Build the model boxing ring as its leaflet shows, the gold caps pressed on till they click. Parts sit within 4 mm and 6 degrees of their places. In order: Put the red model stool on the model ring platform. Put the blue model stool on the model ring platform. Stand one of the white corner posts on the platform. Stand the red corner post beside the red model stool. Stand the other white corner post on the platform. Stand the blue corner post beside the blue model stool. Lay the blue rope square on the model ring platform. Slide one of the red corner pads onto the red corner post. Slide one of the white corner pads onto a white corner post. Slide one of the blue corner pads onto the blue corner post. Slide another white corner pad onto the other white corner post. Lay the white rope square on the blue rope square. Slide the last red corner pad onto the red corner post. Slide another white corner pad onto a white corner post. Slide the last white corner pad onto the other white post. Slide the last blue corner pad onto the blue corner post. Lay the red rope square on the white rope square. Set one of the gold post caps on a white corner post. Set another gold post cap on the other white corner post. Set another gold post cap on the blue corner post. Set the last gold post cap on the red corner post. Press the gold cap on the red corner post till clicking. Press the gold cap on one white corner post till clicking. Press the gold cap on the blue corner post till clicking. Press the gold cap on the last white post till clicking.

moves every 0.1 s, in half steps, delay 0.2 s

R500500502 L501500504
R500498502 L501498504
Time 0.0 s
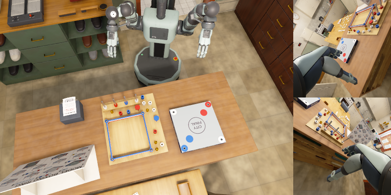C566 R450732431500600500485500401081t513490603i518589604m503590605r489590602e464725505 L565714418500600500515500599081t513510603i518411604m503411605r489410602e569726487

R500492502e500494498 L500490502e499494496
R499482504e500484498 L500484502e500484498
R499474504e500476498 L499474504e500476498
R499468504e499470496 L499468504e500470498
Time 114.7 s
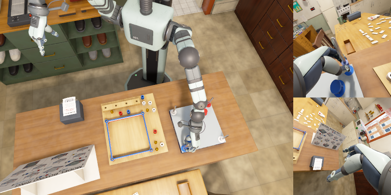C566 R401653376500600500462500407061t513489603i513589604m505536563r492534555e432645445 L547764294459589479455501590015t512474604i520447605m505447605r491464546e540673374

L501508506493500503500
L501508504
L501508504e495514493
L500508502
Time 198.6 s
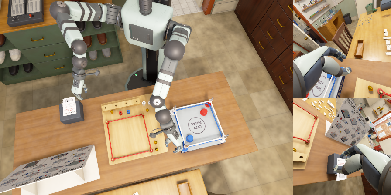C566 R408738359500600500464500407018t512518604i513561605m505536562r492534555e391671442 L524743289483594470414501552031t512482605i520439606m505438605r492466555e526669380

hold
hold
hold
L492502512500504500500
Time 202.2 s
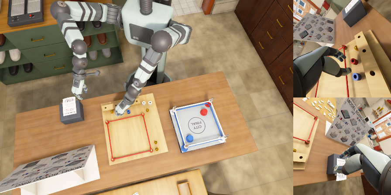C566 R409738359500600500464500407018t512518604i513561605m505536562r492534555e391671441 L456769347500600501578499562031t512482605i520439606m505438605r492466555e512665389

hold
hold
hold
hold
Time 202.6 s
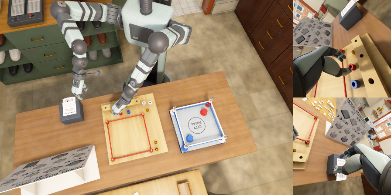C566 R409738359500600500464500407018t512518604i513561605m505536562r492534555e391671441 L453770348501600500581500559031t512482605i520439606m505438605r492466555e509667389

hold
L504498499
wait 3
L506512501
L510522498500500502500
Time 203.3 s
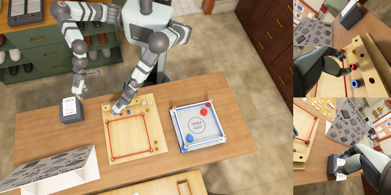C566 R409738359500600500464500407018t512518604i513561605m505536562r492534555e391671441 L453770348501600500581500559031t512482605i520439606m505438605r492466556e509667389

L508528499
L506528499
L502528502
L503526504
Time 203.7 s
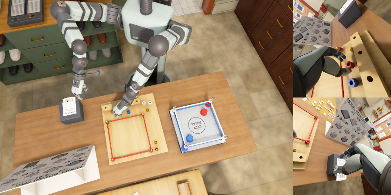C566 R409738359500600500464500407018t512518604i513561605m505536562r492534555e391671441 L454776347500600500581500559031t512482605i520439606m505438605r492466555e508671387

L503516504
hold
L502498502500500500500
hold
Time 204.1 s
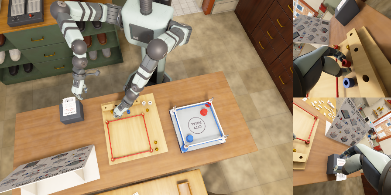C566 R409738359500600500464500407018t512518604i513561605m505536562r492534555e391671441 L454779348500600500581500559031t512482605i520439606m505438605r492466556e508673385

Lt500498500i500503500m500501500
L500498500t500494500i500506500m500505500
L498496500t500491500i500509500m500508500
Lt500495500i500506500m500510500
Lt500495500i500506500m500505500
Lt500500499i500502500m500505500
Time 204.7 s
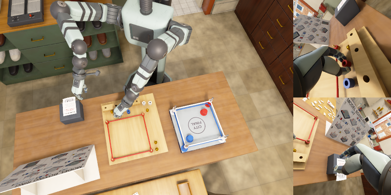C566 R409738359500600500464500407018t512518604i513561605m505536562r492534555e391671441 L454779347500600500581500559019t512476605i520445606m505444605r492466555e507673386

Lt501495498i500503499m500500499
Lt501490497i499504498m500502498r500500498
Lt501487497i499505498m500503498
L502488502i499506498r500500497
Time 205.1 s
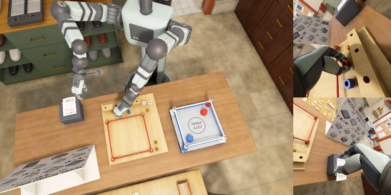C566 R409738359500600500464500407018t512518604i513561605m505536562r492534555e391671441 L454779348500600500581500559016t512476604i520448606m505448605r492466555e507673386

L506474499t501490497
L517458493r500500498
L532448488500498500500r500500498
L556452475500496500500r500500498
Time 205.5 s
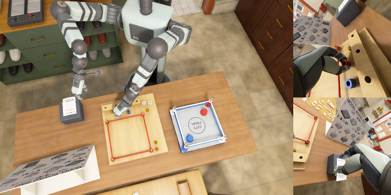C566 R409738359500600500464500407018t512518604i513561605m505536562r492534555e391671441 L454776347500600500581500559014t512473604i520447605m505447605r492466553e509670387

L575462467500494500500
L593470462500492500500r500500498
L598472461500490500500
L603472464502488500500
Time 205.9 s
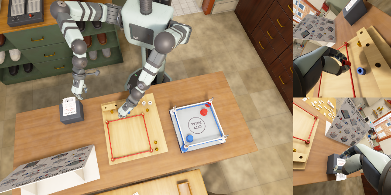C566 R409738359500600500464500407018t512518604i513561605m505536562r492534555e391671441 L466767341500600500579500562014t512473604i520447605m506447605r492466551e520663387

L604472470500488500500r500499498
L607472476500486500500
L606470480500486500500
L607470486500484500500
